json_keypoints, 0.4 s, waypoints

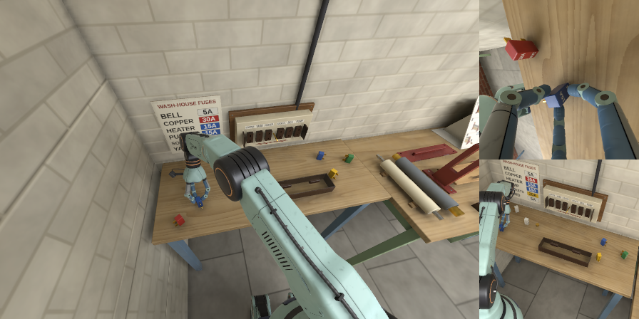R 432 376 866, -48 1 -88, 77 -48 -43, 30, tips 0 -23 147, 20 12 147, -20 12 147. Base. Head -3 48. Camera 50 207 1535, 67 -3 -75, -4 -100 0
{"arm": {"points": [489.6, 374.7, 971.7, 412.7, 388.0, 877.2, 451.5, 364.0, 855.7], "thumb": [0.0, -22.9, 146.8], "index": [20.3, 11.7, 147.1], "middle": [-20.2, 11.7, 147.1]}, "base": [0.0, 0.0, 0.000], "head": [-0.044, 0.842]}

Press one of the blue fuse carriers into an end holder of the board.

{"arm": {"points": [488.1, 374.6, 969.2, 422.9, 380.8, 868.1, 438.3, 371.3, 859.6], "thumb": [0.0, 4.5, 131.9], "index": [-12.1, -7.1, 124.2], "middle": [12.1, -7.2, 123.8]}, "base": [-0.1, 0.0, 0.000]}
